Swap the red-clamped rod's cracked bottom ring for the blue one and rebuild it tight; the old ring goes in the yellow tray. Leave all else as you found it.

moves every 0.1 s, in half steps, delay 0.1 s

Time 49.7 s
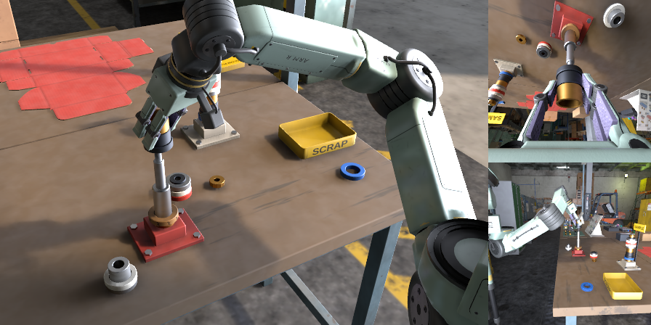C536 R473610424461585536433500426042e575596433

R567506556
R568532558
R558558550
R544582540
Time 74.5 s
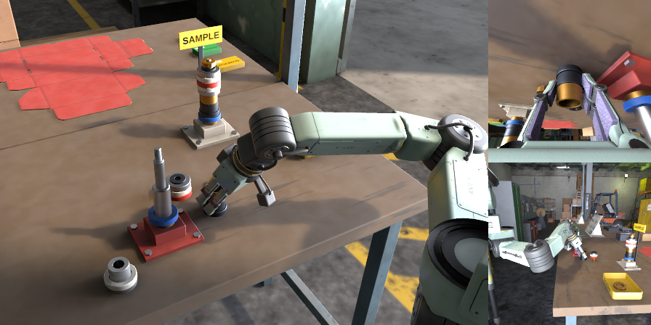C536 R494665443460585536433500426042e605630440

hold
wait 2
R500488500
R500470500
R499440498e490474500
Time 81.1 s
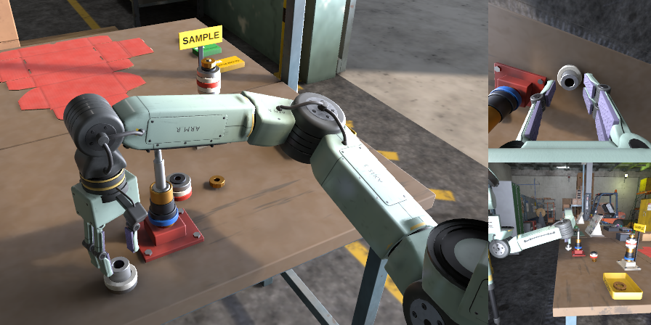C536 R455655394500600500433500426049e535614429

hold
hold
R500514500
R498530501
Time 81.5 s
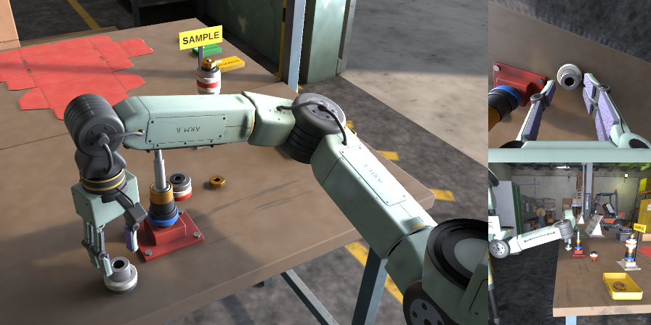C536 R454656394500600500433500426049e535615429

R498538504
R498538504
R498528501
R500514500
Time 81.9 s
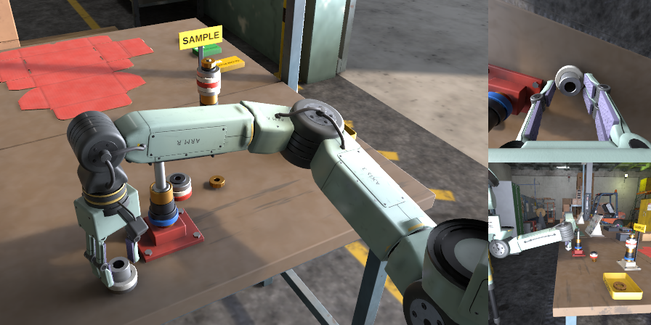C536 R454663394500600500433500426049e535619430

R500504500
hold
hold
R500498500499500498477
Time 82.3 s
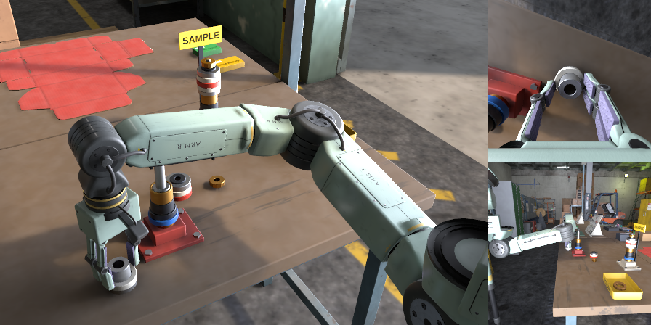C536 R454664394500600500433500426049e535619430

hold
R498500501500500500500
hold
R500500500
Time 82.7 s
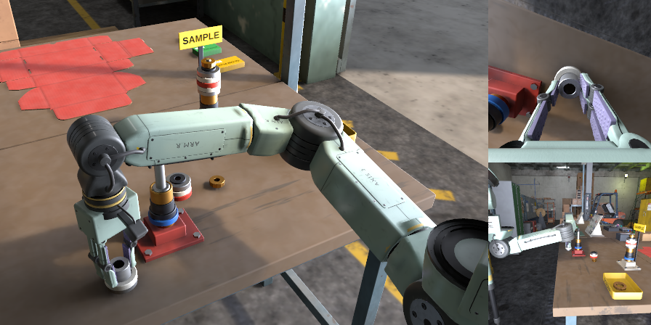C536 R454664395500600500433500426035e535619430

hold
hold
hold
hold
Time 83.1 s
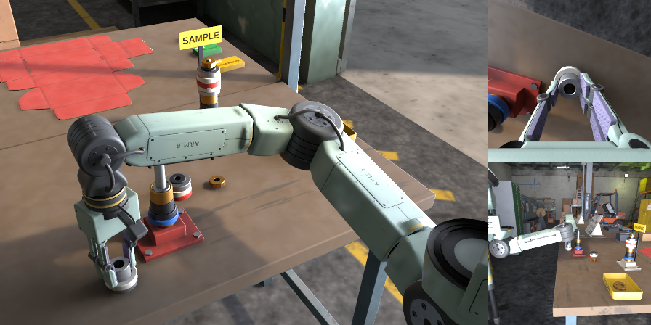C536 R454664395500600500432500426035e535619430

hold
R500488500
R500470500
R500438500
R503410501
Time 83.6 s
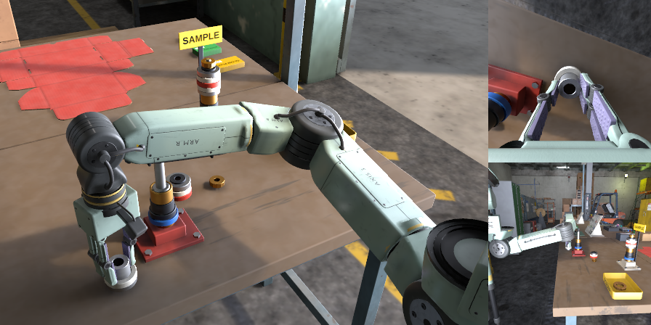C536 R454660395500600500432500426035e535616429

R502394503
R504388507
R508392512
R511390519
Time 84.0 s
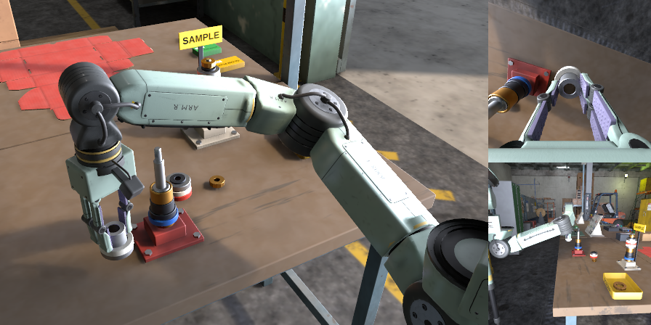C536 R455637396500600500432500426035e534605425

R516398528
R521400539
R531416556e535448488
R539436572e550448495
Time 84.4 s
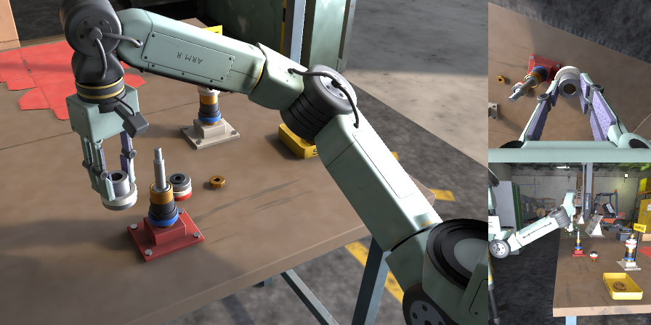C536 R458616403500600500433500426035e538594421

R545462581e553468507
R543488577e547490516
R532500561e537498516
R522500540e524498510
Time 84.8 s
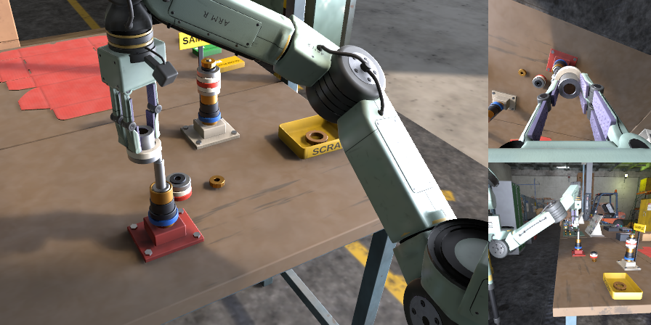C536 R467610419500600500432500426035e548590424

R512498521e512500504
R505498511e506500501
hold
hold
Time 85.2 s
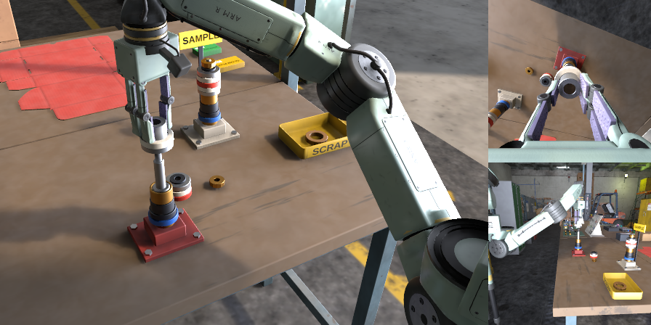C536 R470610424500600500433500426035e550590424

hold
R498510501
R497522502
R499534503
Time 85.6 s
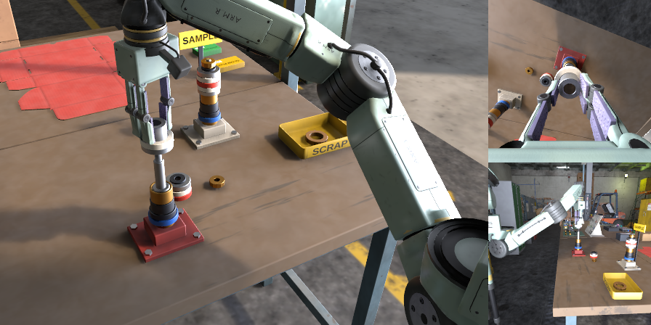C536 R469613424500600500433500426035e550591425

R500540500
R500540500
R500538500
R500542500
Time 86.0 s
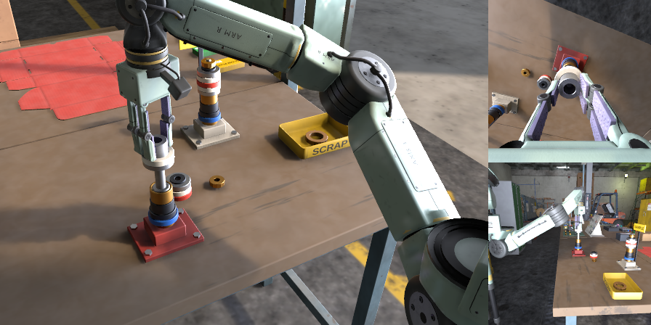C536 R469621424500600500432500426035e552596429

R500550500
R500544500
R500536500
R500520500
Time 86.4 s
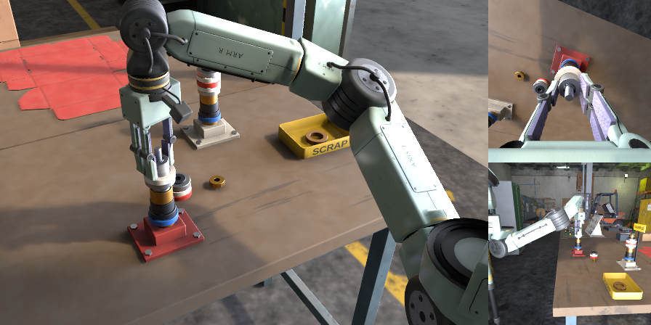C536 R469631424500600500433500426035e554600432

R500510500
hold
hold
R500500500500500500510
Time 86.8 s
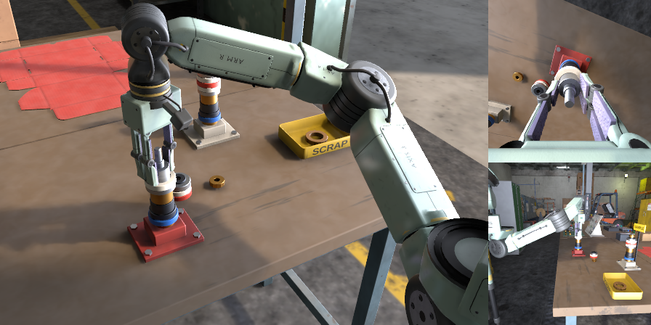C536 R469633424500600500432500426035e554601432

R502500499500500500508
hold
hold
R500498500500500500506
R500486500
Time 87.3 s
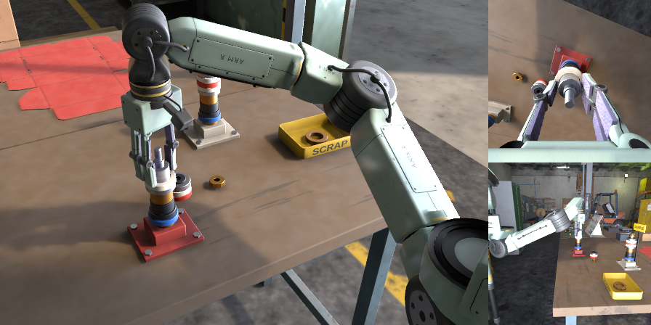C536 R469633424500600500432500426043e554601432

R500470500
R500444500
R499424503500500500523
R502428518
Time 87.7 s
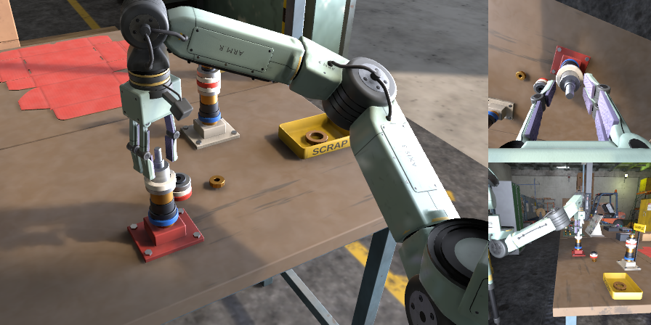C536 R469624424500600500432500426050e552596429

R504446538
R508474572
R511500594
R511532599
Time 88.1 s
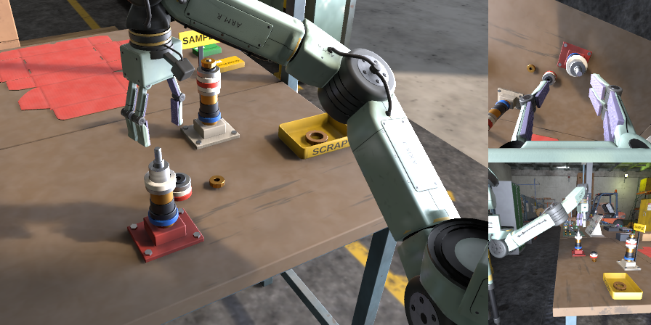C536 R470614435500600500432500426072e551594427

R510558590
R507582570
R506598552
R504606534
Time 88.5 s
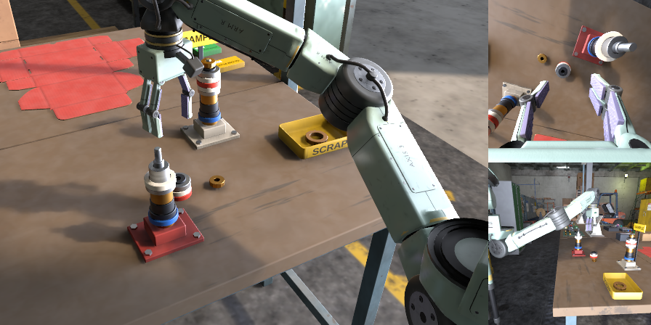C536 R472628452500600500432500426072e554603433

R503606522
R501594512
R501578504
R501554502e511520509
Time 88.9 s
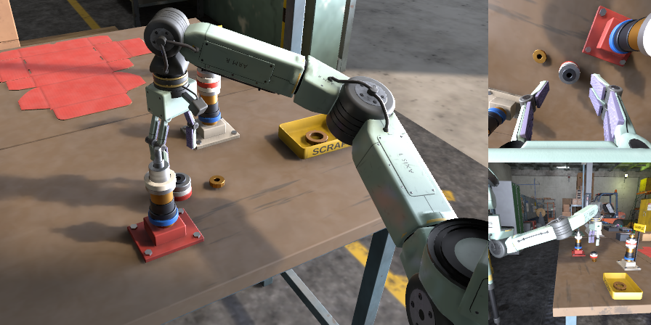C536 R473650456500600500433500426072e558613438

R501534502
R500518500
R500510500
hold
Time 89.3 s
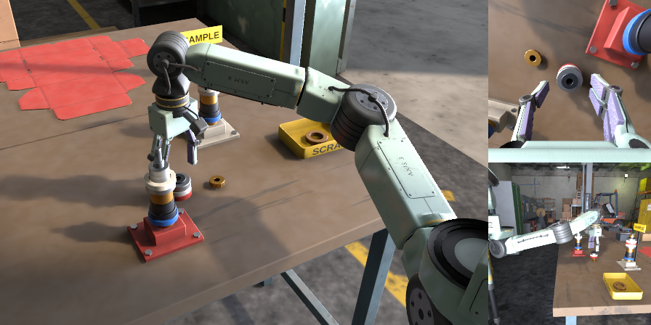C536 R473656457500600500432500426072e559615439

hold
hold
R500510500
R500524500
R500542500
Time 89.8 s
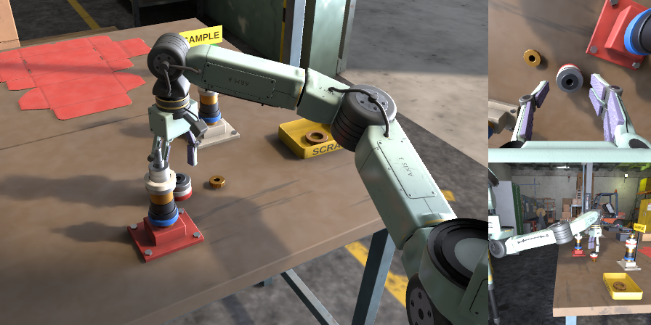C536 R473658457500600500433500426072e559616439

R498552501
R500548500
R500534500
R500518500
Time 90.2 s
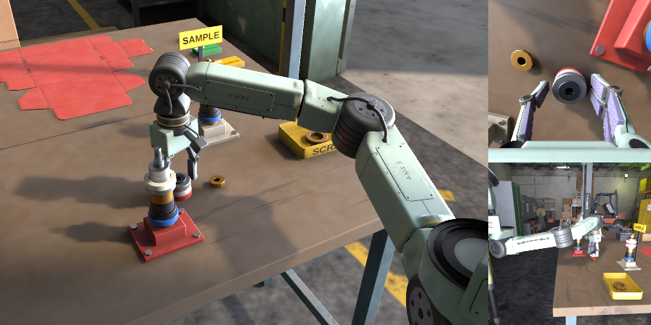C536 R473668457500600500432500426072e560621441

hold
R500502500
R500500500500500500477
hold
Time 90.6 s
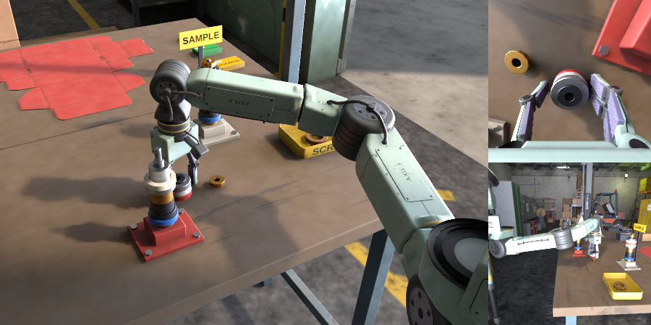C536 R473670457500600500432500426072e561621441

hold
hold
hold
hold
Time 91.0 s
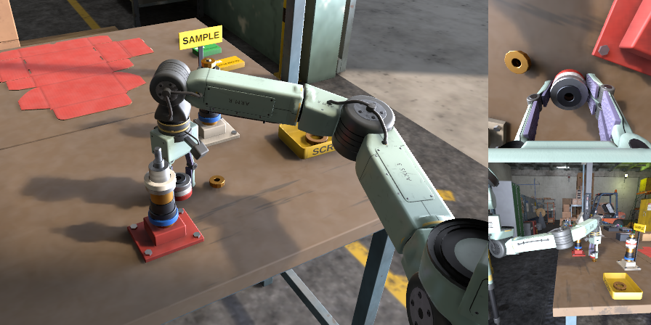C536 R473670457500600500432500426056e561621441

hold
R500500500500500500491
hold
hold
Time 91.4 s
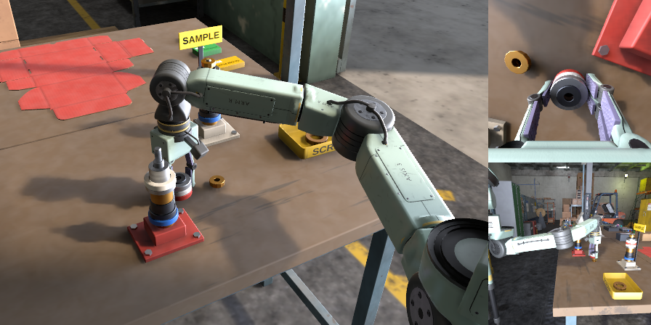C536 R473670457500600500432500426056e561621441

hold
hold
R500486500
R500470500
R499440498
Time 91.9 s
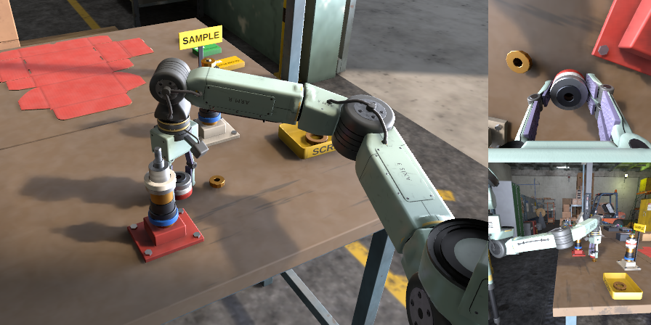C536 R473667457500600500432500426056e560620440

R501412497
R499394496
R499390491
R499390484
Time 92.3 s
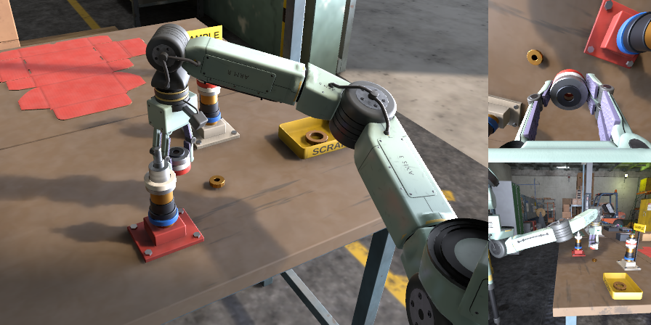C536 R472647456500600500432500426056e557610437

R500392478
R498396468
R496400455
R494416434
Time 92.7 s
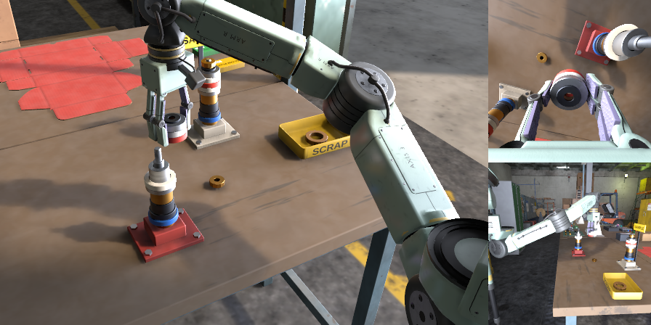C536 R472624449500600500433500426056e553599431

R492438421
R492466409
R491488412
R493498432
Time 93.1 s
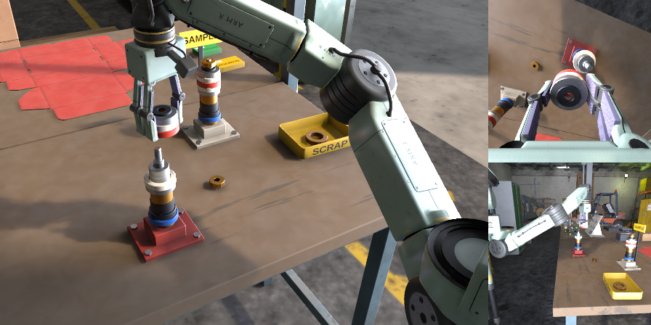C536 R470616431500600501432501426056e551594427

R496500452
R499500474
R499500488
hold
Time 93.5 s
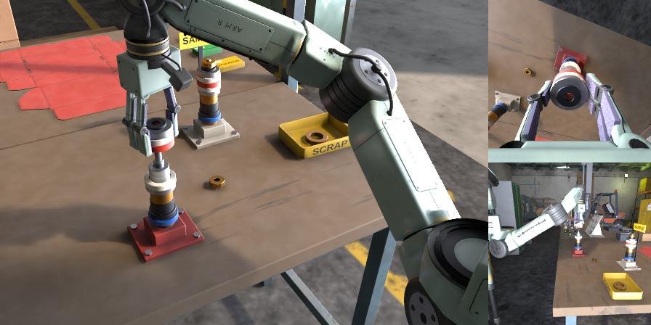C536 R470616424500600500432500426056e551593427

hold
hold
R500512500
R500530500
R500546500
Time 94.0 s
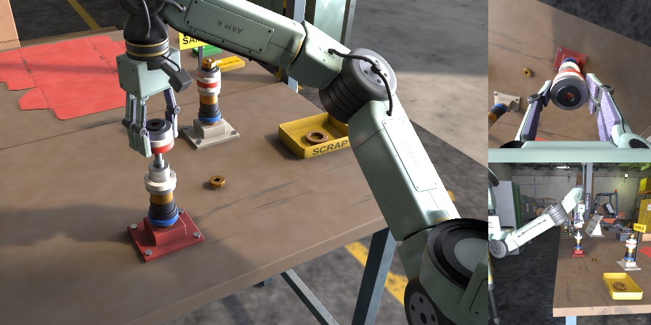C536 R470618423500600500432500426056e552595428

R500552500
R500544500
R500534500
R500528500
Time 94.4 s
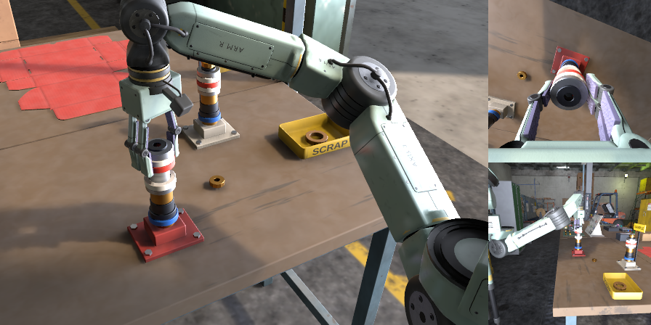C536 R469628423500600500432500426056e554600431

R500524500
R500518500
R500510500
hold
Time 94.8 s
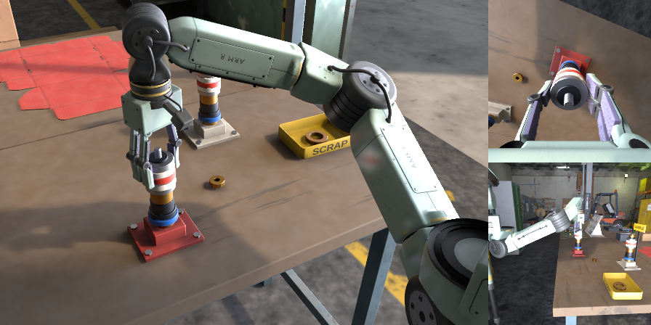C536 R469633424500600500432500426056e554602433

hold
R502502499500500500510
hold
R500500500
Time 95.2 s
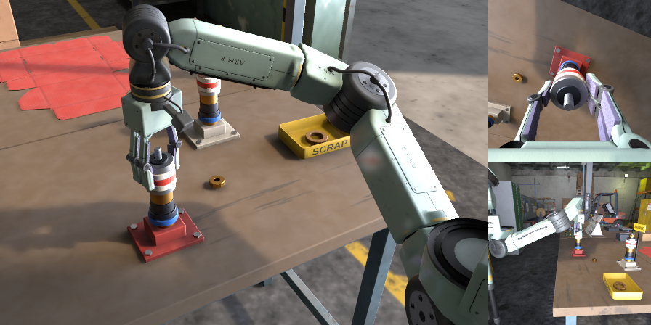C536 R470633423500600500432500426059e555602433

hold
R500498500500500500506
R500488500
R500472500e498480489
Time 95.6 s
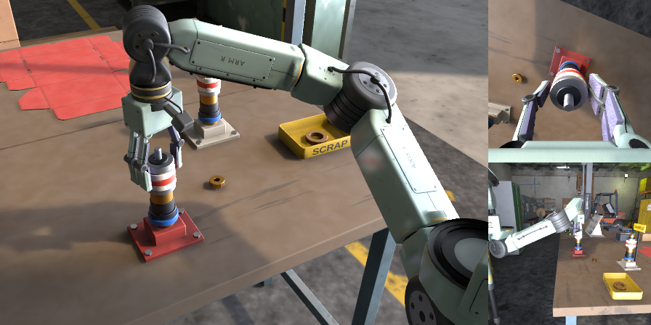C536 R470633423500600500432500426072e554601432

R500446500
R501428502500500500476
R506430508
R513442523
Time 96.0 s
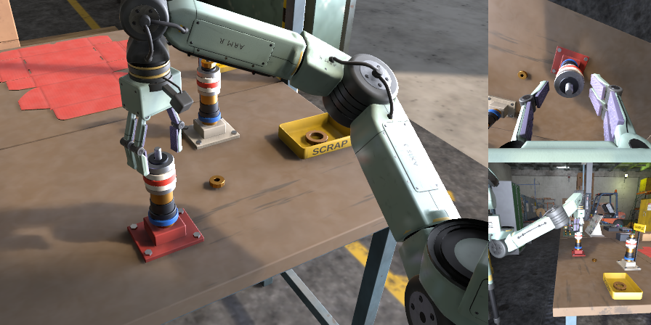C536 R470623424500600500432500426071e553596429

R528466549
R543486570
R550504584
R551516586
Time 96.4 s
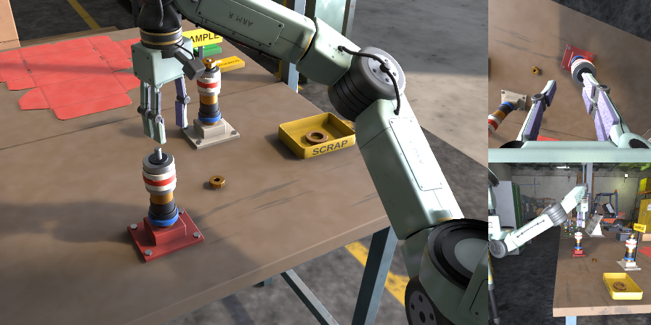C536 R477615435500600500432500426048e558594430

R551532586
R546548578
R540568570
R532582558
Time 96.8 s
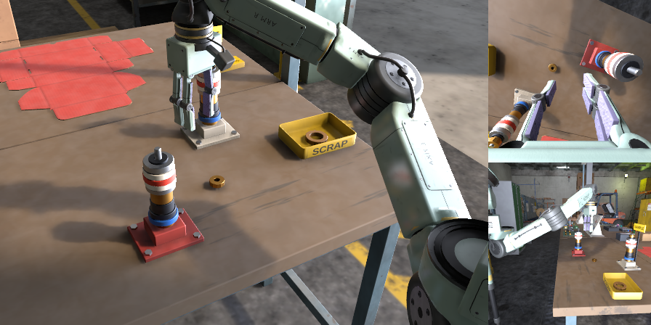C536 R487623453500600500432500426048e568601435

R526592545
R520594533
R514598524
R508596516
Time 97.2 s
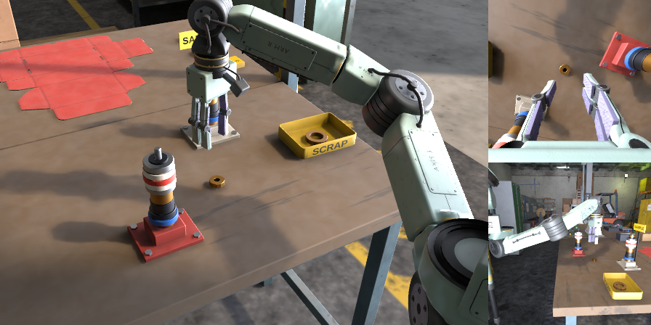C536 R492640461500600500432500426048e574609439

R506586508
R503566505
R501544502
R500528500
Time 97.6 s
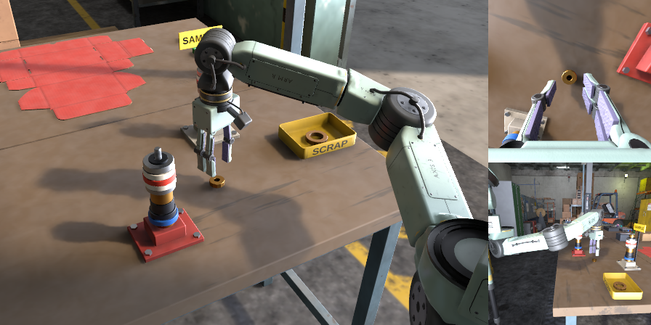C536 R493659464500600500432500426048e578619442

R500516500
hold
R500502500
hold
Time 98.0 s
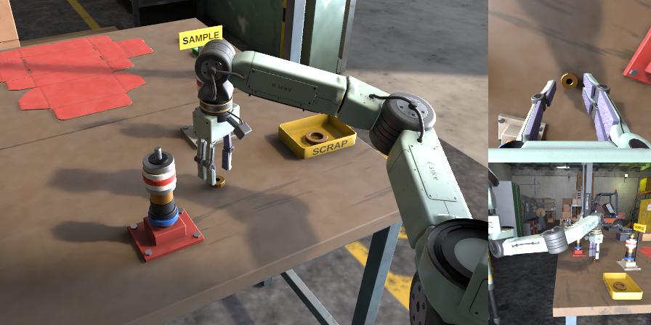C536 R493662464500600500432500426048e579620442

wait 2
R500510500
R500522500
R500530500
R500528500
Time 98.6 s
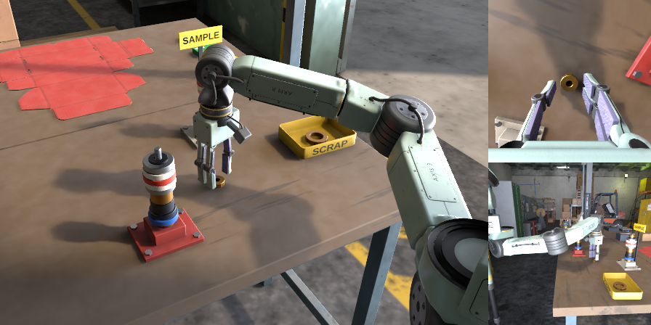C536 R493666464500600500432500426048e579622443

R500520500
R500510500
R500504500
hold
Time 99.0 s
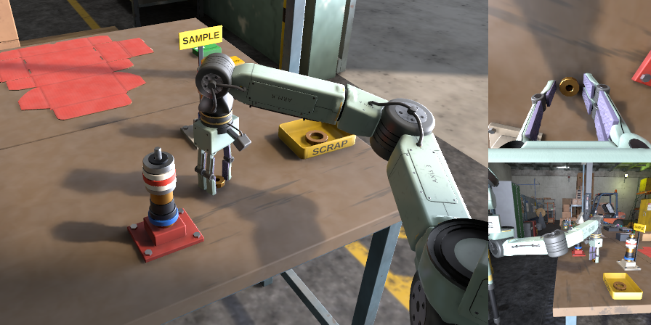C536 R493669464500600500432500426048e580624443

R500500500500500500474
hold
hold
hold
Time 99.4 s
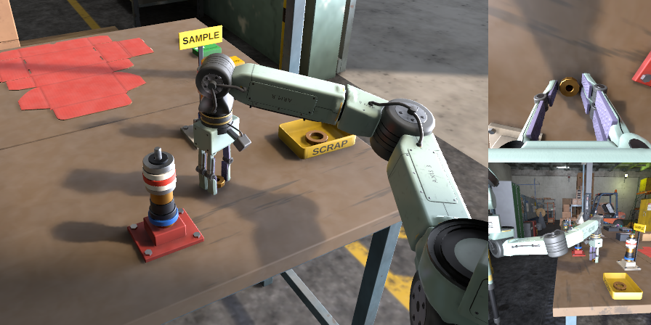C536 R493669464500600500432500426038e580624443

hold
hold
hold
hold
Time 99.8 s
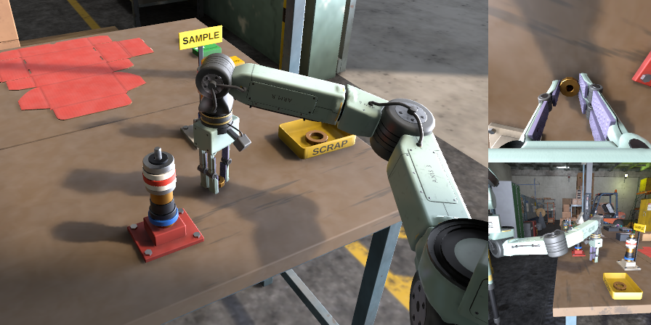C536 R493669464500600500432500426032e580624443

hold
hold
R500486500
R500470500
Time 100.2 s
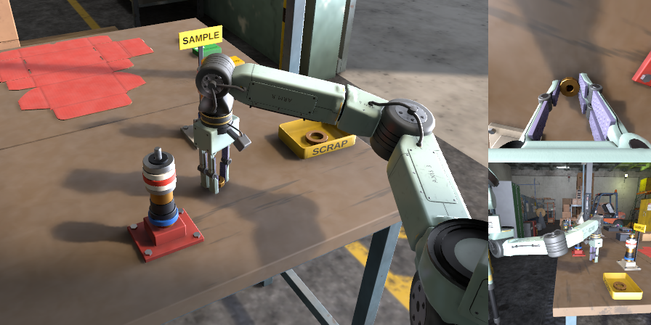C536 R493669464500600500432500426032e580624443

R499442498
R499418498500498500500
R496400493500496500500
R494394487500496500500
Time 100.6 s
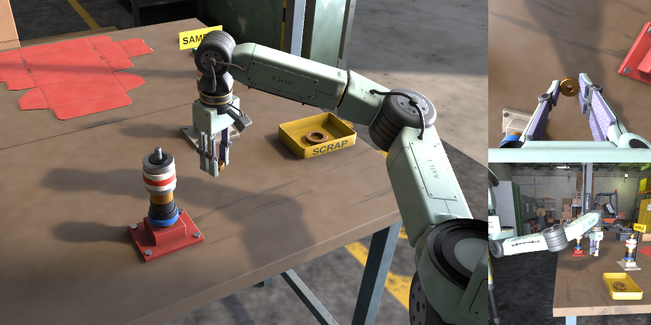C536 R493652463499600500433500425032e577615441

R489396481500492500500
R485398474499488498500
R476404461499484498500
R471412450502480499500
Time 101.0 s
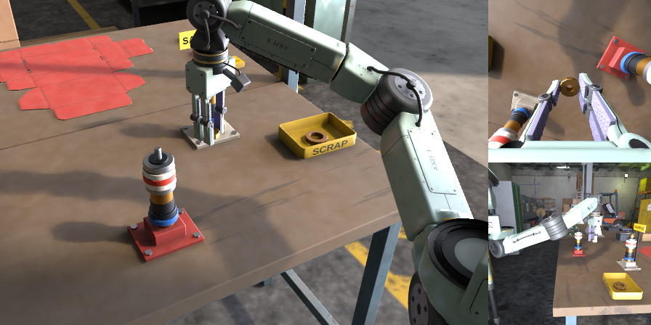C536 R489630457500600499440499420032e570604437

R465426437502472499500
R458440427500468500500
R453460420500466500500e457472476
R452474419500464500500e460476476
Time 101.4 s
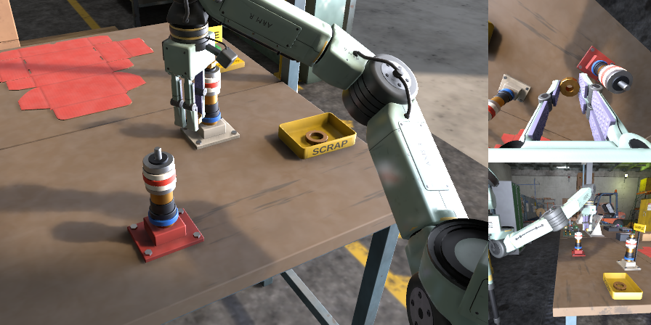C536 R481617442500600500460500409032e560597432

R452488419500464500500
R454498425498468501500
R465502441498476501500
R476500461498482501500
